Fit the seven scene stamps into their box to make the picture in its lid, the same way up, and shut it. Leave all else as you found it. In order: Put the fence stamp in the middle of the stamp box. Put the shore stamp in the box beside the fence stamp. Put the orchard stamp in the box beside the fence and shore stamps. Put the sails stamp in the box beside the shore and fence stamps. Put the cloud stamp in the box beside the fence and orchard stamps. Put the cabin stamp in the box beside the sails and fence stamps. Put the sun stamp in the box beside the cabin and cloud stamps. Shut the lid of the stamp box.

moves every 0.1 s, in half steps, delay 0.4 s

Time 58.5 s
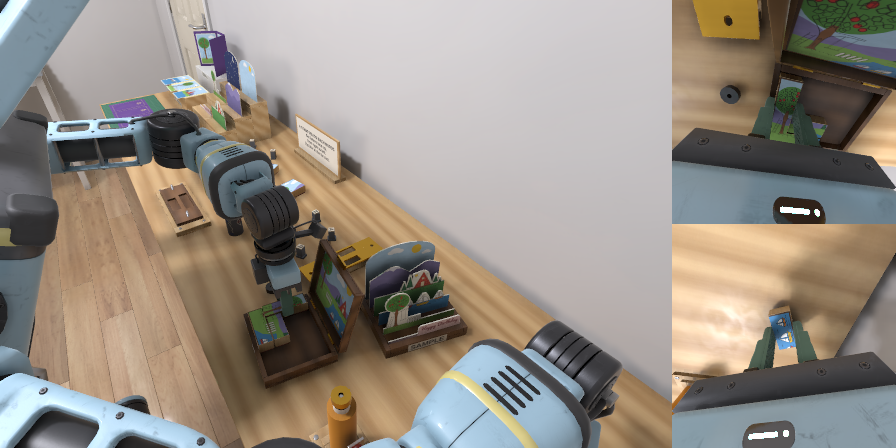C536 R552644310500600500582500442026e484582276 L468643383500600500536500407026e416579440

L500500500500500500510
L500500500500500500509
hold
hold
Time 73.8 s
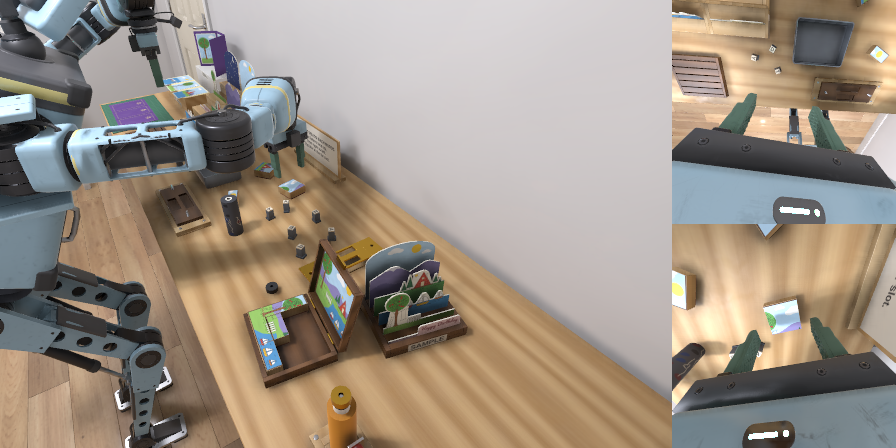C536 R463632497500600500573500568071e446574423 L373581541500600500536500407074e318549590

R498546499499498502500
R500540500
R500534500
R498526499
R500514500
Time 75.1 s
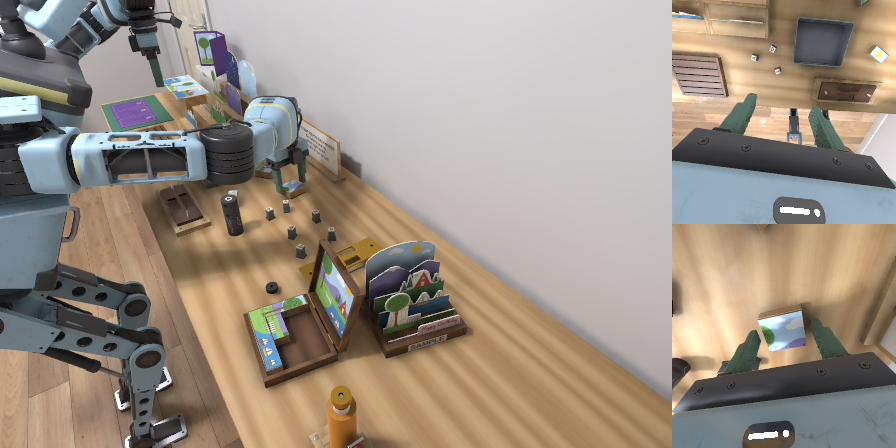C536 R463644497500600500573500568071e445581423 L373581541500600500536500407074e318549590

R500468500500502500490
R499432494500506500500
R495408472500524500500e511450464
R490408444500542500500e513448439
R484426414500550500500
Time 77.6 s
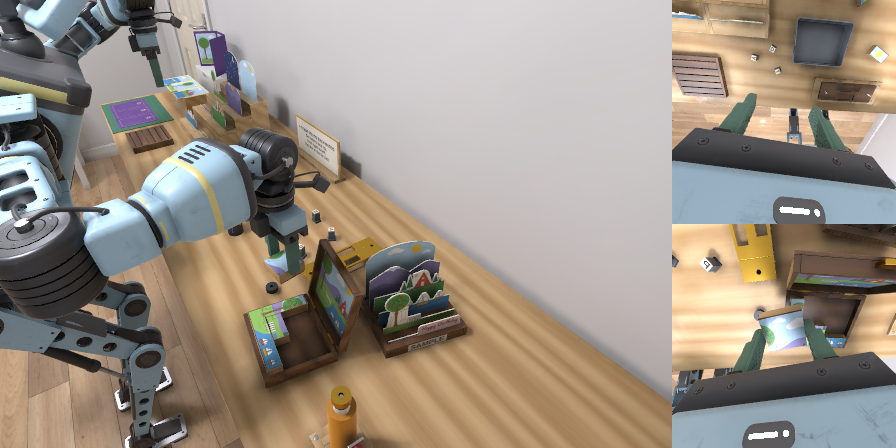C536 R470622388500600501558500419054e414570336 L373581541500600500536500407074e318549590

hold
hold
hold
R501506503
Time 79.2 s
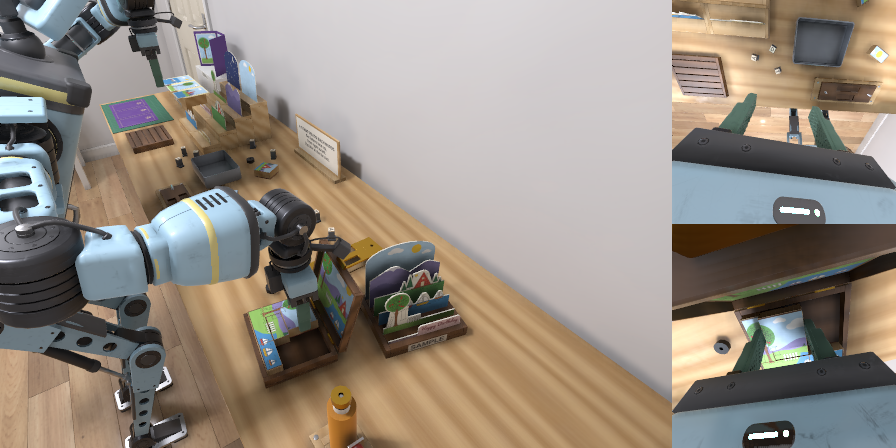C536 R475640375500600500536500407054e412571335 L373581541500600500536500407074e318549590

R500500500500500500510
R500500500500500500509
hold
hold
hold
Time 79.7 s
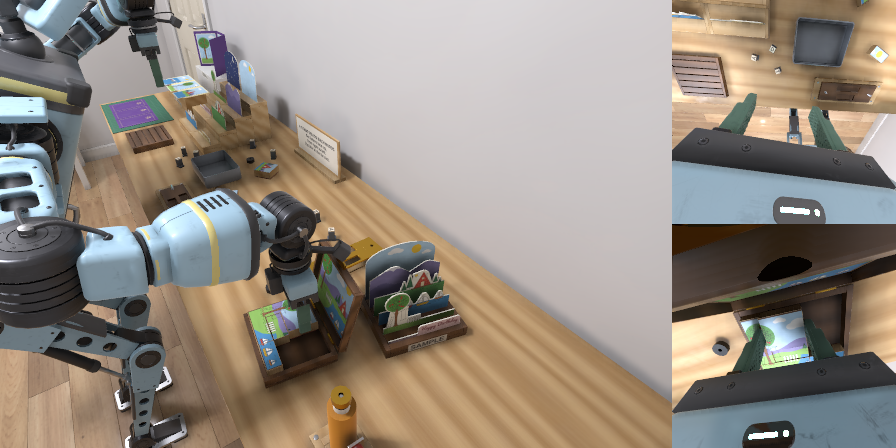C536 R475641375500600500536500407054e412571335 L373581541500600500536500407074e318549590

hold
R499468504
R497438515500504500500
R490440554500510500500
R480462596500516500500
R476480619500518500500
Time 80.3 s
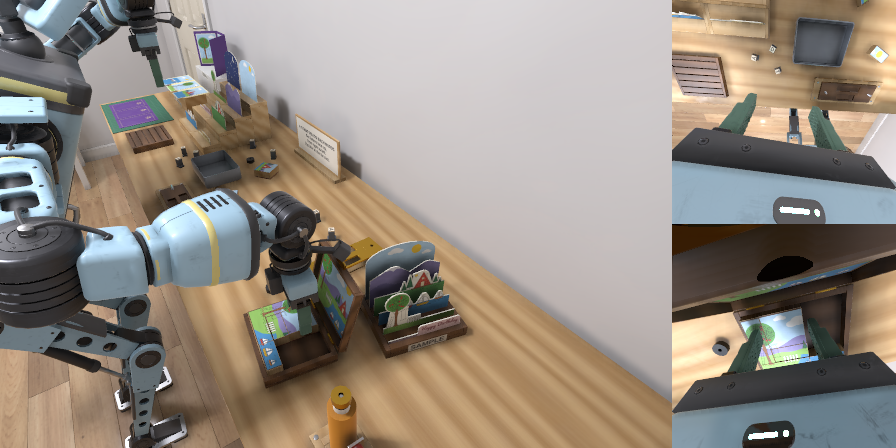C536 R475640375500600500536500407063e412571335 L373581541500600500536500407074e318549590

R474490623500518500503
R473496620500518500500
R474498623500518500500e560506561
R474500623500520500500
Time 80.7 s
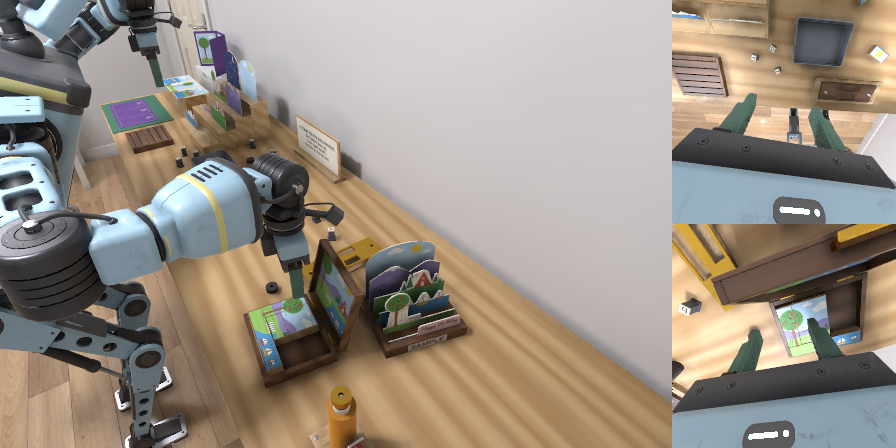C536 R472629390500600500528500404063e415571337 L373581541500600500536500407074e318549590

R474498623501520498500
R474500623500518500500
R474500623502518501500
R474500623502520501500e547504598
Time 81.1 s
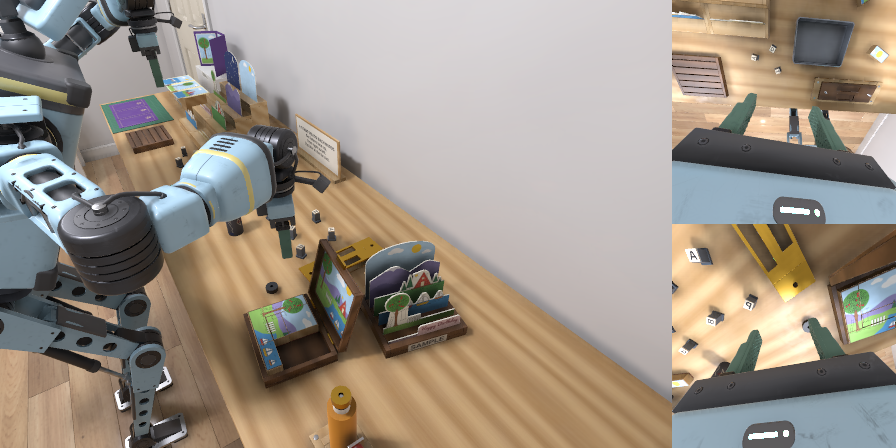C536 R467629416500600500515500401066e427573348 L373581541500600500536500407074e318549590

R472500622501520498503e541500603
R472500622501518498500e533502608
R474500623501518498500e525508612
R474500623500518500500e518504619
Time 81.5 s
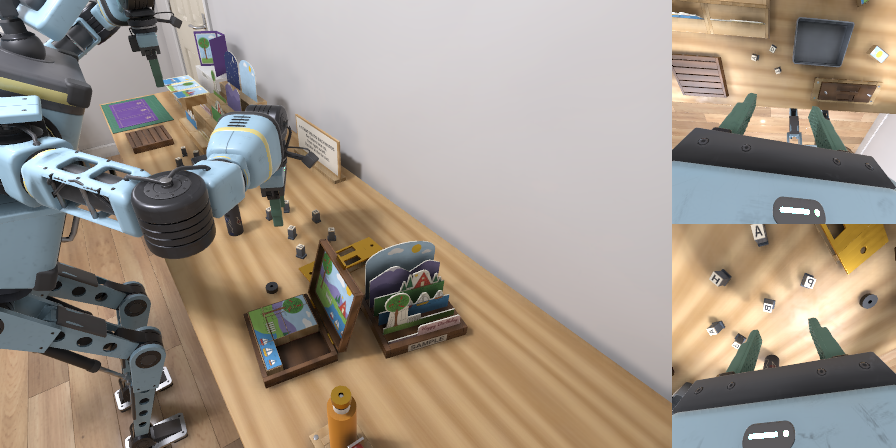C536 R461629443500600500501500400066e439575367 L373581541500600500536500407074e318549590

R473502620502518501500e509506618
R475498621503518499500e500502616
R474498623501518498500e490500620
R472500622501518498503e480498620
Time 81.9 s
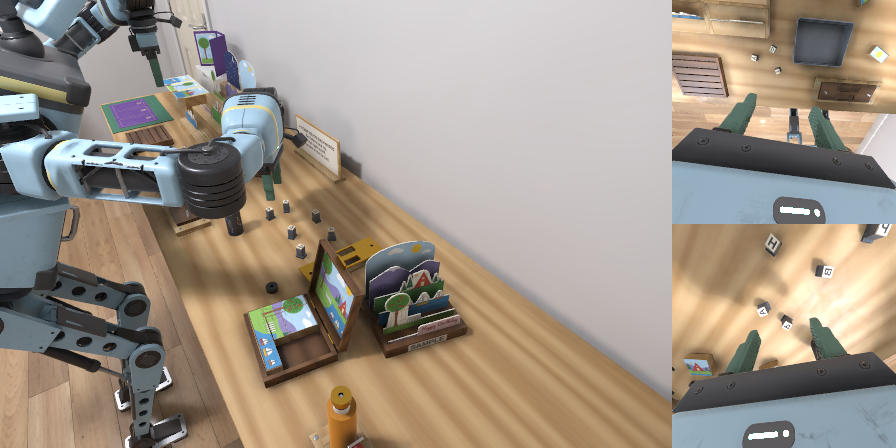C536 R455628469500600499487499401069e447576391 L373581541500600500536500407074e318549590

R472504622501518498500e470498618
R474506616501518498500e462498612
R476510605500516500500
R482512582502512501500
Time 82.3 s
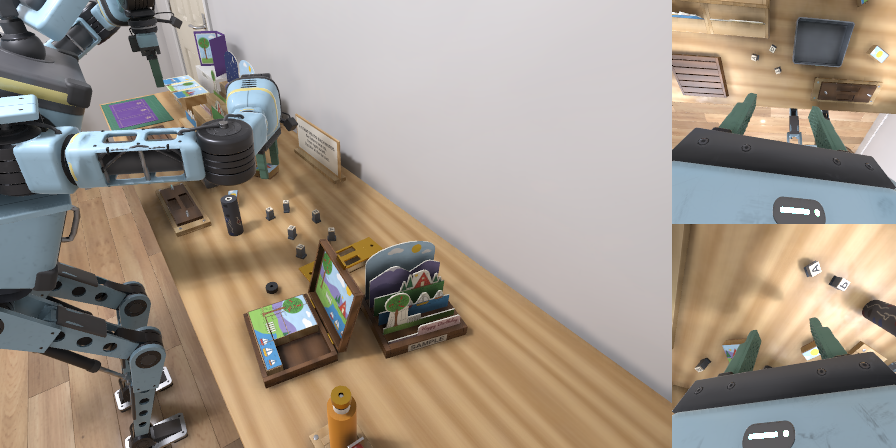C536 R450628496500600499473499404069e447576417 L373581541500600500536500407074e318549590

R489514555503508499500
R496510527
hold
hold
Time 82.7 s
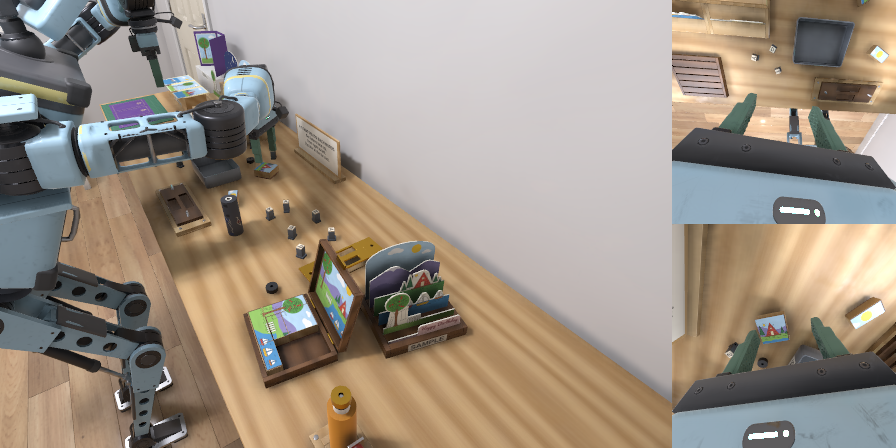C536 R444630520500600499461499408072e439576442 L373581541500600500536500407074e318549590

hold
hold
R497522501
R493542503
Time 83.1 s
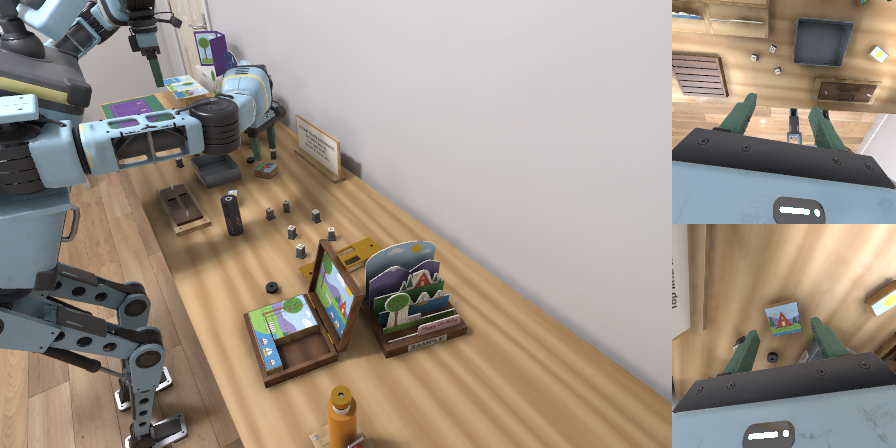C536 R443632525500600500459500409072e434577449 L373581541500600500536500407074e318549590

R493548503
R496540502
R500534500
R500528500
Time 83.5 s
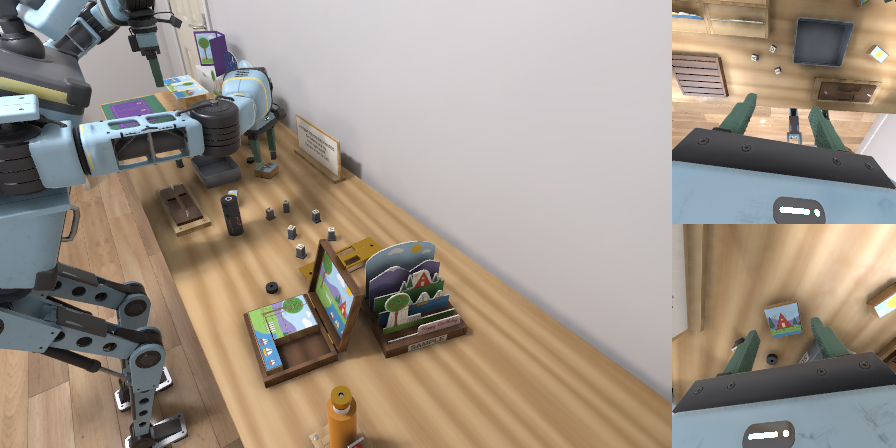C536 R443635525500600500459500409072e434578449 L373581541500600500536500407074e318549590

R500516500
hold
R500500500
R500500500500500500473
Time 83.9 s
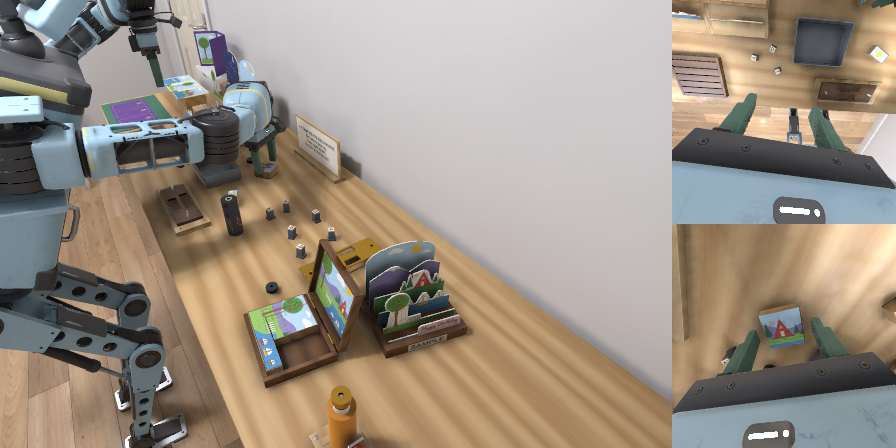C536 R442643525500600500459500409072e433583450 L373581541500600500536500407074e318549590

R500502500
hold
hold
hold
hold
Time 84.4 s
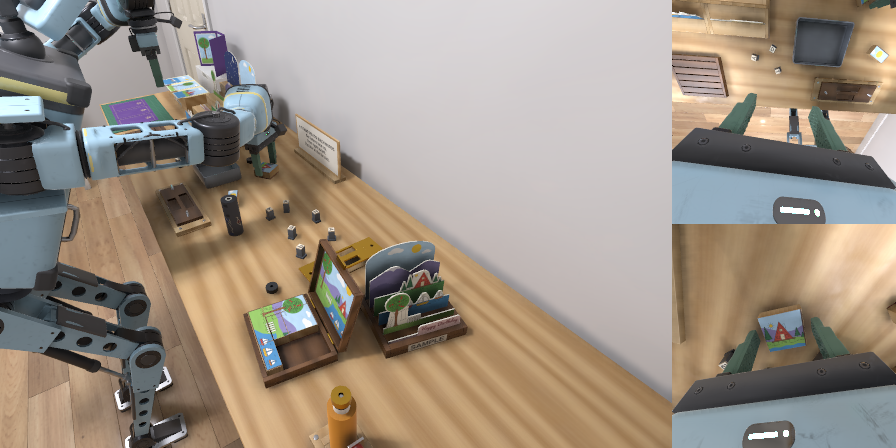C536 R442644525500600500459500409069e433584450 L373581541500600500536500407074e318549590

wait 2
R501464498e506474499
R501430491500498500500
R508414460500492500500
R516424421499486502500
R524442391499482502500
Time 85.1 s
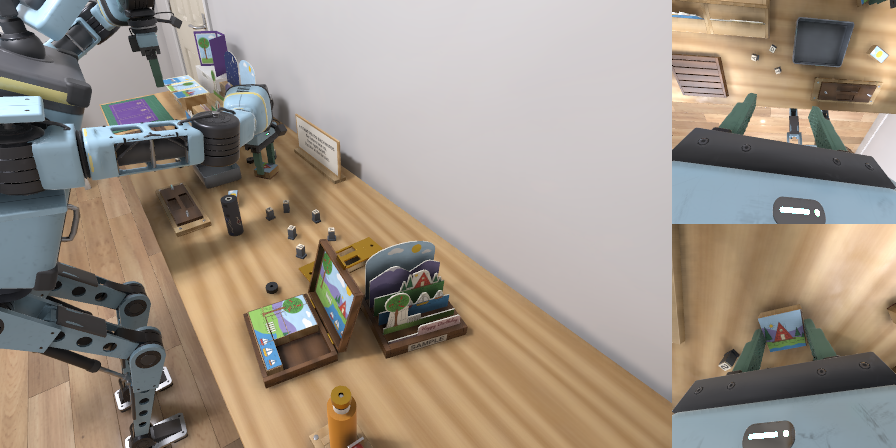C536 R442644525500600500459500409054e433584450 L373581541500600500536500407074e318549590

R526468377499482502500e546484376
R527484373500484500500e537488372
R526492370497484501500
R526496367497482501500
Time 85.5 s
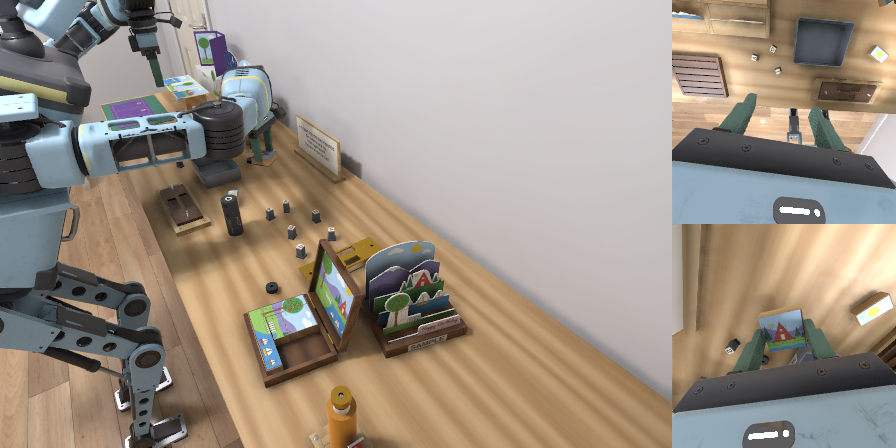C536 R444629517500600500464500407054e439576440 L373581541500600500536500407074e318549590

R525500369499482502500
R526500367499482502500
R526502367499482502500e482494371
R526502370499482502500e471492376
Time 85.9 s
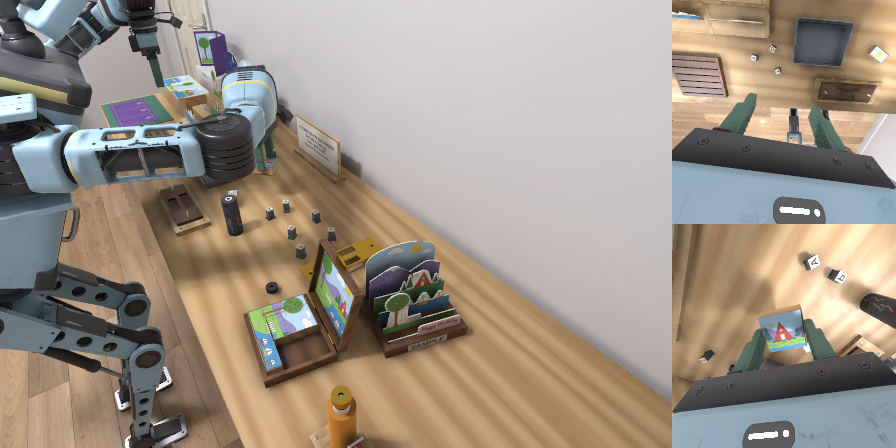C536 R449624490501600500476500403054e447574414 L373581541500600500536500407074e318549590

R526500370500482500500e461494381
R526498370500484500500e453492388
R526502370497484501500e448494396
R526500370497482501500e440492400
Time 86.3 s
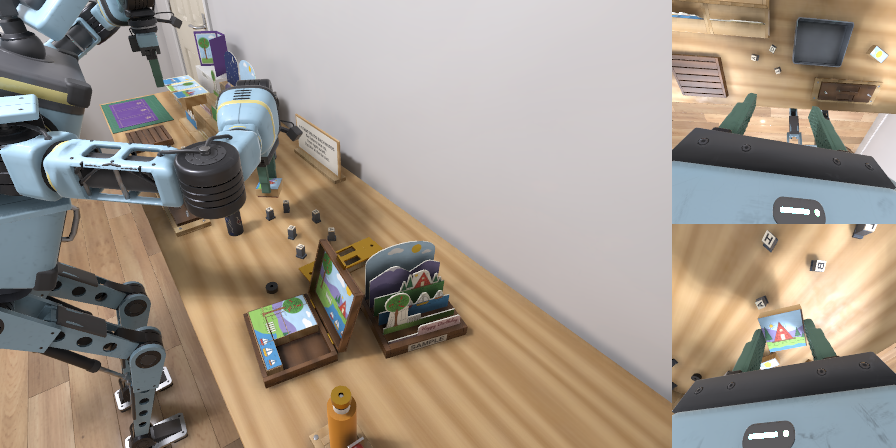C536 R454624462500600500490500401054e446574386 L373581541500600500536500407074e318549590

R526498370499482502500
R525500372499484502500
R525500372500484500500
R524502371498482499500
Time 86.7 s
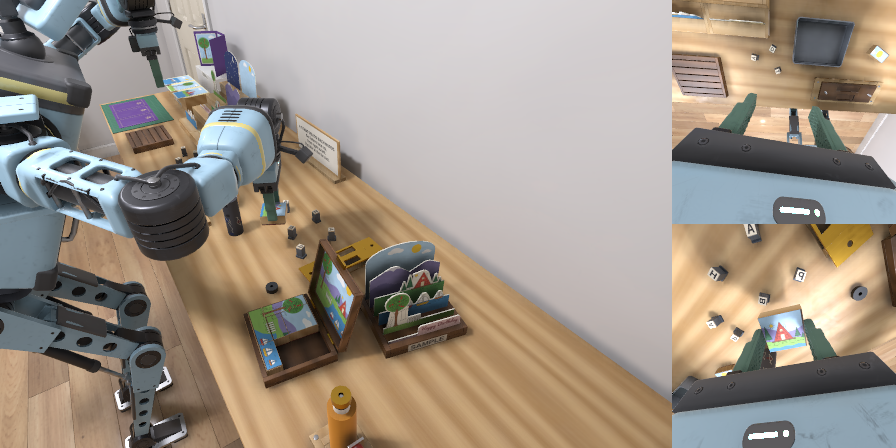C536 R460624434500600500503500400054e436573361 L373581541500600500536500407074e318549590

R525502372498482499500
R525506372499482502500
R525510372499482502500
R523520378500484500500
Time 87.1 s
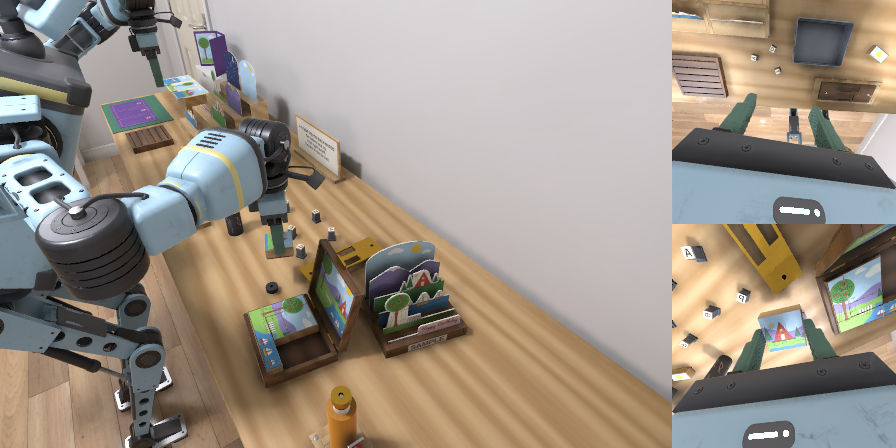C536 R465624406500600500515500401054e422571343 L373581541500600500536500407074e318549590

R522530391500484500500
R514538423498488499500
R509540455498492499500e492506494
R505526482
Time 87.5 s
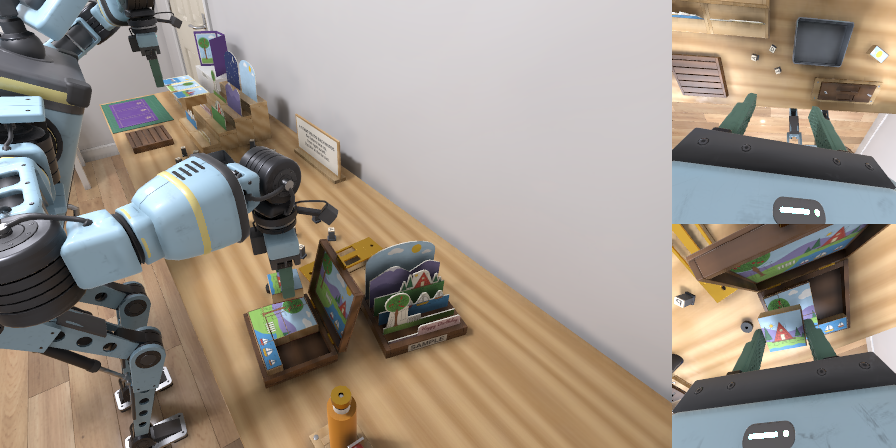C536 R471625377500600500528500404054e409569333 L373581541500600500536500407074e318549590

hold
hold
hold
R499500502
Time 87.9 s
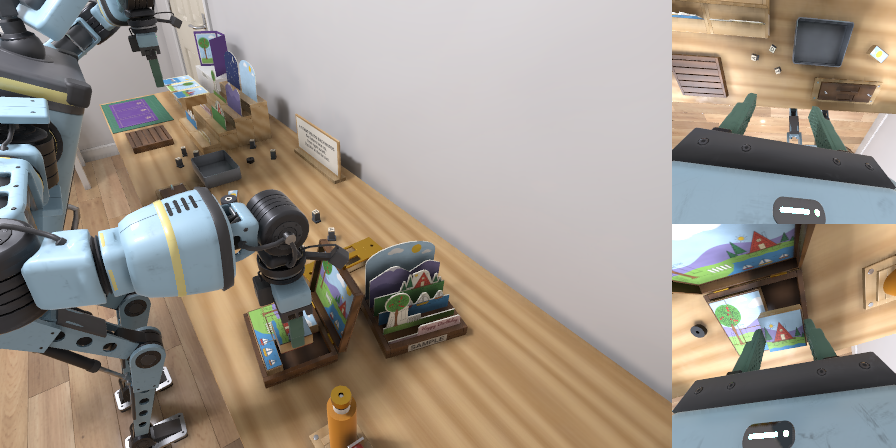C536 R474633360500600500537500407054e404568330 L373581541500600500536500407074e318549590

hold
R500502500
R502508501
R502514501
R502520501
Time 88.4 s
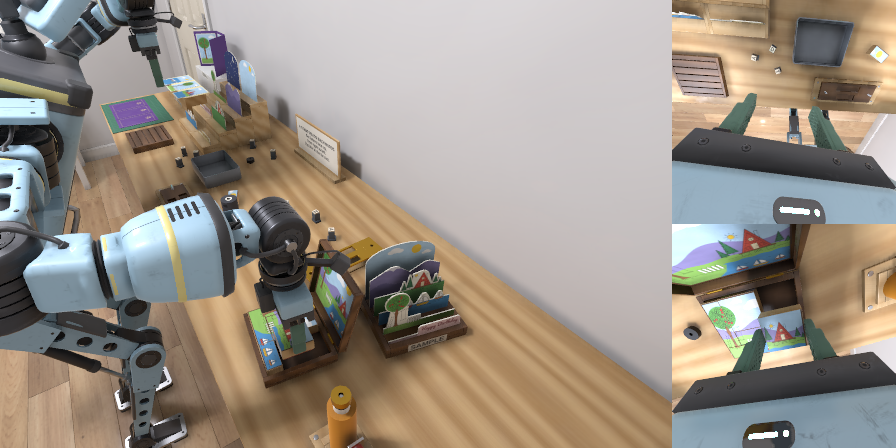C536 R474634359500600500537500407054e404569330 L373581541500600500536500407074e318549590

R499518502
R496512502
R494510501
R497514501
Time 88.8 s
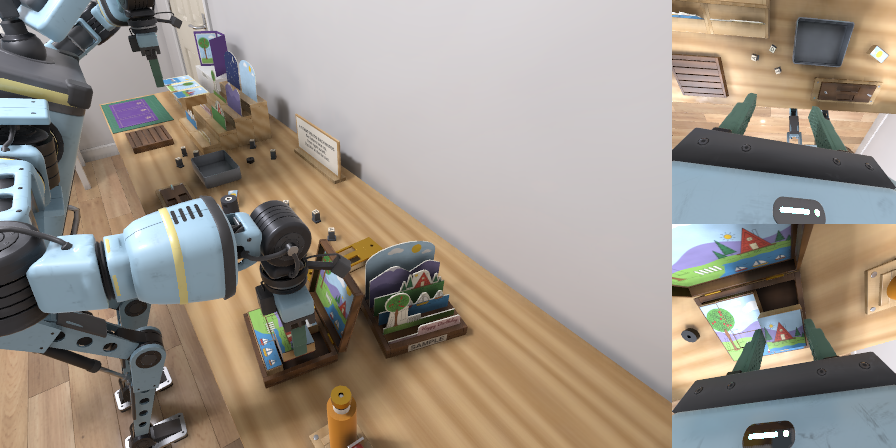C536 R475636359500600500537500407054e405569331 L373581541500600500536500407074e318549590

R500514500
R500510500
hold
R499502502
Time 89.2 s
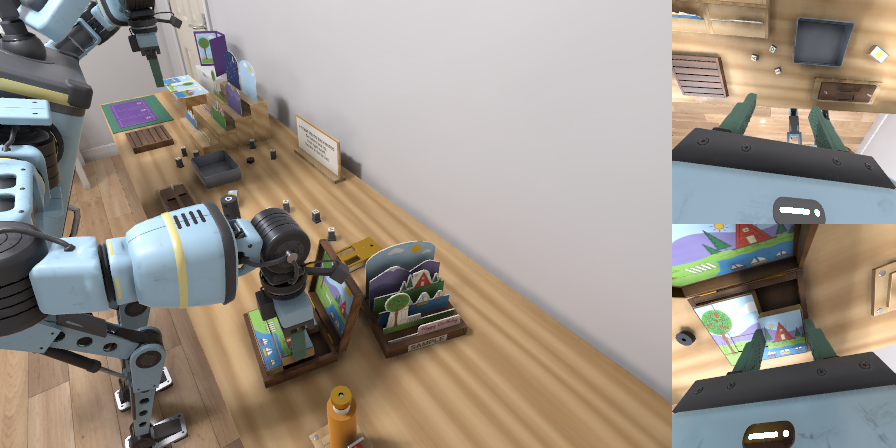C536 R474639360500600500537500407054e405569331 L373581541500600500536500407074e318549590

hold
R500500500
hold
R500500500500500500510
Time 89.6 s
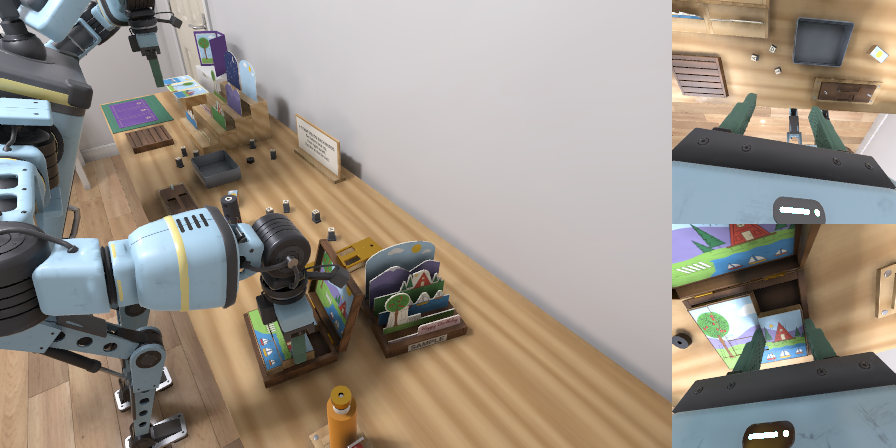C536 R474641360500600500537500407054e405569331 L373581541500600500536500407074e318549590

R500500500500500500509
hold
hold
hold
hold
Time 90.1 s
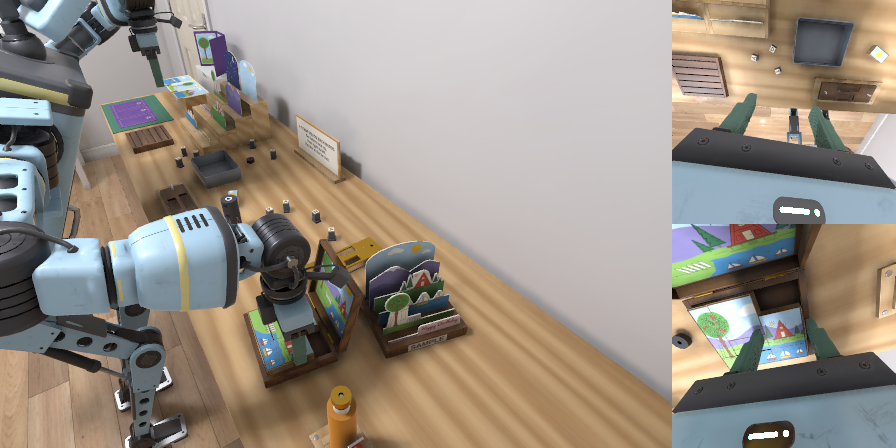C536 R474641360500600500537500407064e405569331 L373581541500600500536500407074e318549590

R500466500
R499428504500502500500
R491404523501504498500
R482398548502506497500
R469414576501508496500
R462440598499508497503
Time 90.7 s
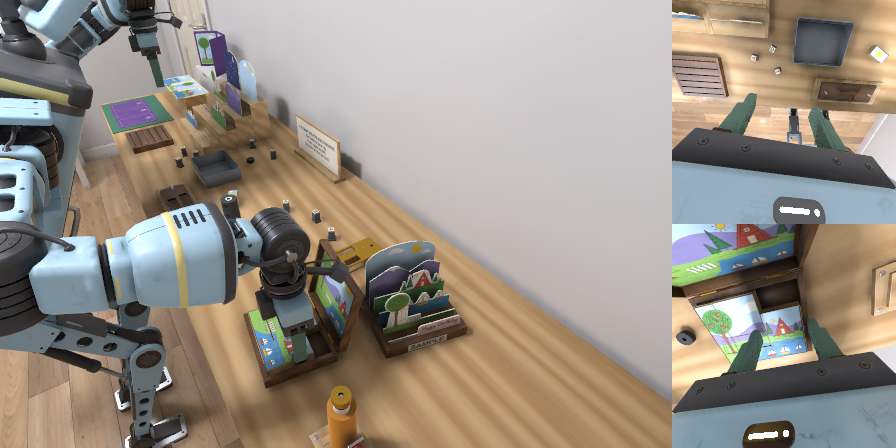C536 R474636360500600500537500407063e405569331 L373581541500600500536500407074e318549590

R457464611501506498500
R456478618501506498500
R454488619501506498500
R454496619502506497500
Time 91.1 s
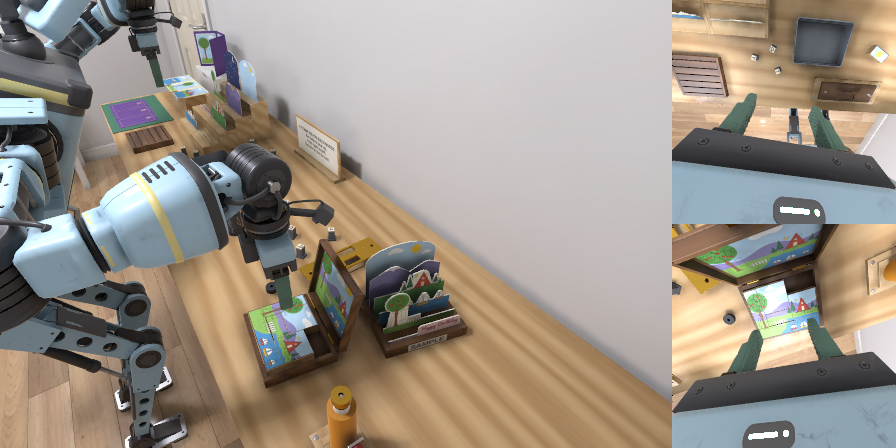C536 R469617372503600500532499405063e403568330 L373581541500600500536500407074e318549590

R452500620502506497500e561504545
R454500619502508497500e568500556
R454500619502508497500e572498569
R453502618502506497503
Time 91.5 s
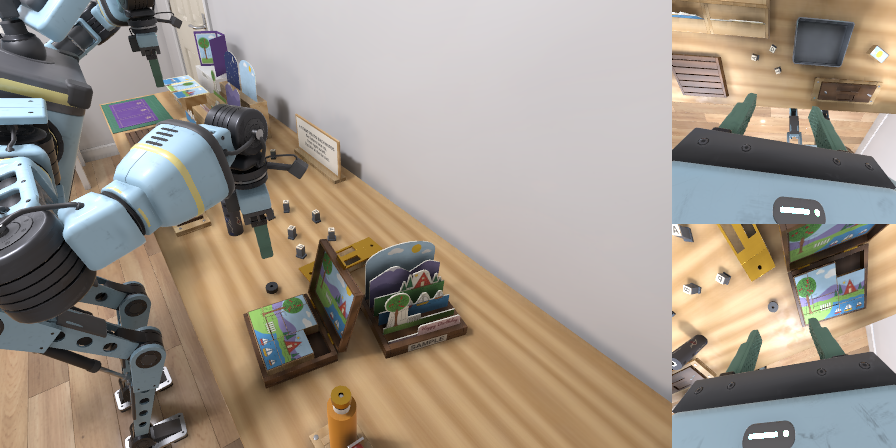C536 R459612398505600500528499404066e411569335 L373581541500600500536500407074e319549590

R453498621502506497500
R453500621502506497500
R454502619502508497500e562498618
R453502618501508498500e553496624
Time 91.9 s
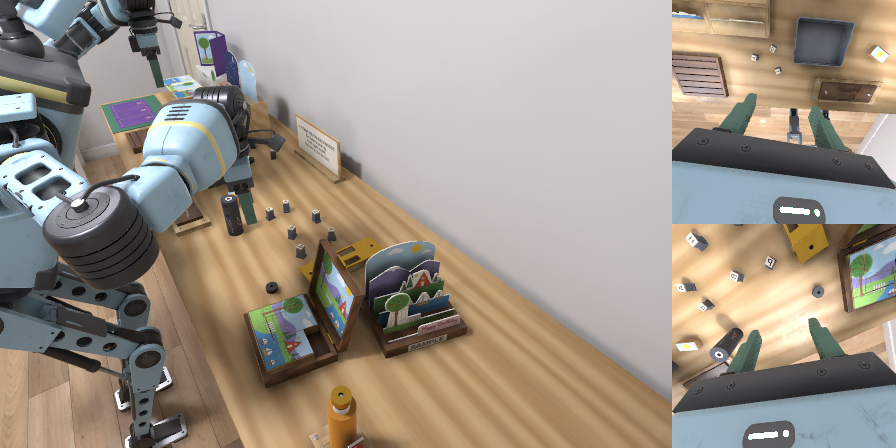C536 R449612423507600501523499403067e426570347 L373581541500600500536500407074e318549590

R453504618502506497500e541496630
R453512618502506497503
R454522616502506497500
R456538610501506498500
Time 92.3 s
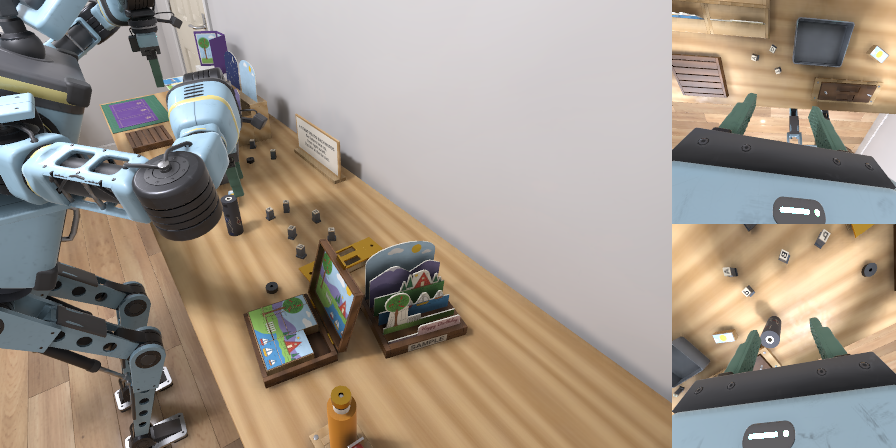C536 R439612449510599501518499402069e441570370 L373581541500600500536500407074e318549590

R463556593502506497500
R471570570502506497500e492532575
R484566540e494528540
R496550517
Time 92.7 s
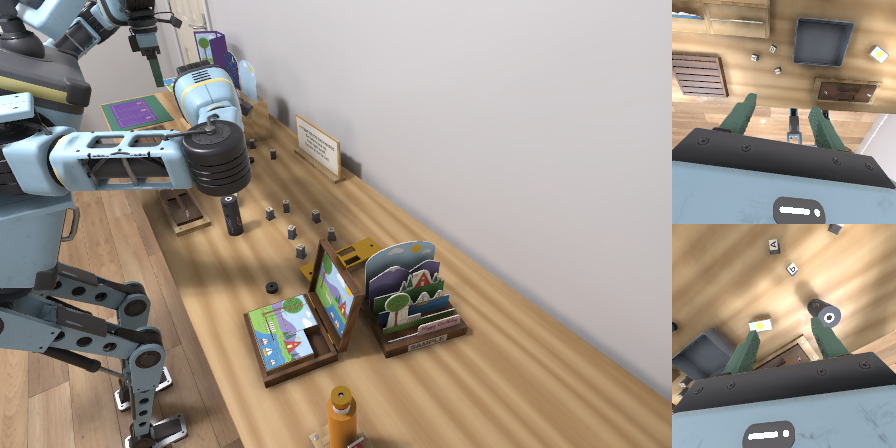C536 R429616475512599501513499401072e448571399 L373581541500600500536500407074e318549590

R501526503
R500508500
hold
hold
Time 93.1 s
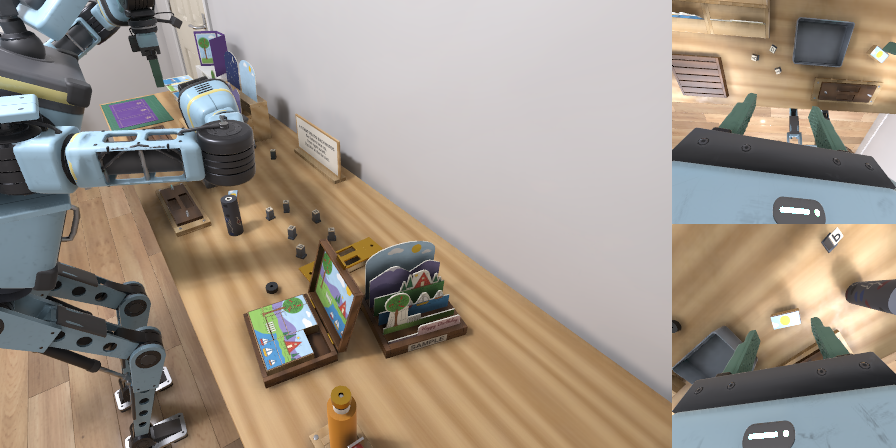C536 R424629488514599501510499400072e447577417 L373581541500600500536500407074e318549590

R499520497
R499542494
R499548494
R501540496
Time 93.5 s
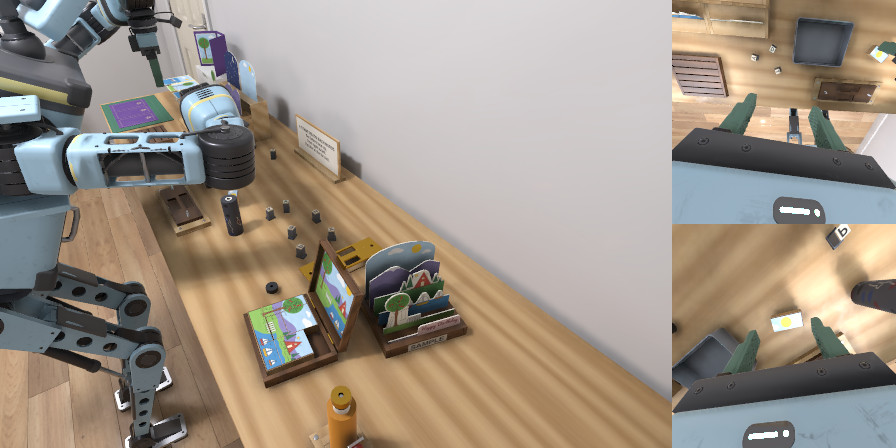C536 R424632488514599501510500400072e446579417 L373581541500600500536500407074e318549590

R499534497
R500528500
R500516500
hold
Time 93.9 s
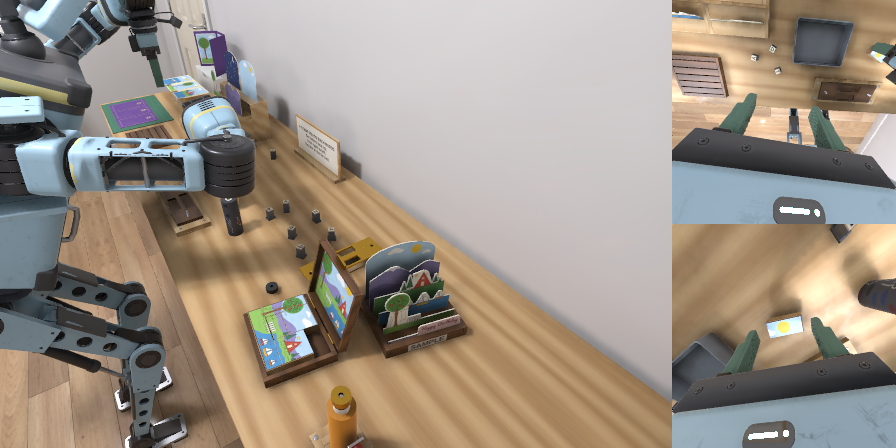C536 R424640487514599501510500401072e446583416 L373581541500600500536500407074e318549590

hold
R500500500500500500473
hold
hold
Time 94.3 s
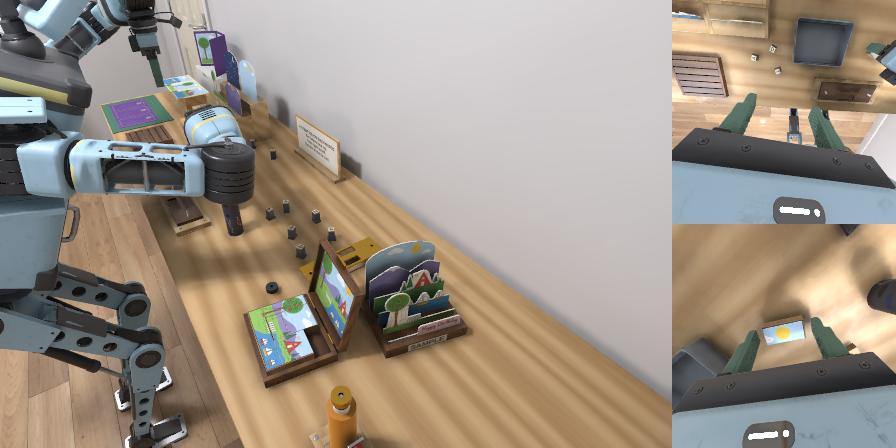C536 R424644487514599501510500400072e446586416 L373581541500600500536500407074e318549590

hold
hold
hold
R500466500
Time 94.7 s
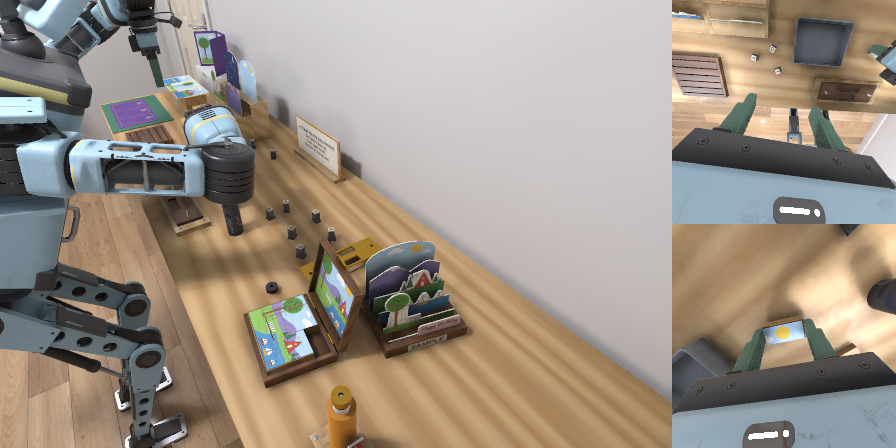C536 R424644487514599501510500401055e446586416 L373581541500600500536500407074e318549590

R501430498e507460497
R506400487500498500500e508438491
R513388475500496500500
R524394451500494500500
R535408427500494500500
R546432408497494501500
